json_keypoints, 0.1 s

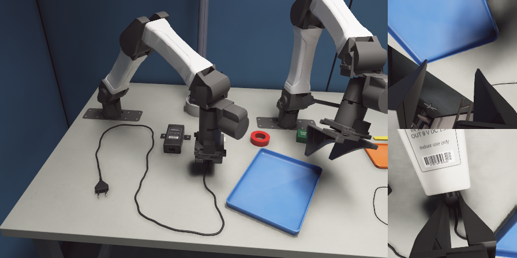R 281 45 816, 1 1 -100, 0 100 1, 19. L 345 320 903, 35 -22 -91, -29 90 -32, 75. Camera 991 49 1404, -82 -6 -57, -8 100 1
{"right": {"points": [279.7, 44.3, 936.1, 281.3, 25.6, 816.0, 281.3, 64.3, 816.2]}, "left": {"points": [303.2, 346.2, 1012.3, 331.5, 363.3, 887.6, 358.6, 277.5, 918.1]}}

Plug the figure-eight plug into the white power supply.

{"right": {"points": [278.6, 44.3, 936.1, 280.2, 30.6, 816.0, 280.2, 59.3, 816.2]}}
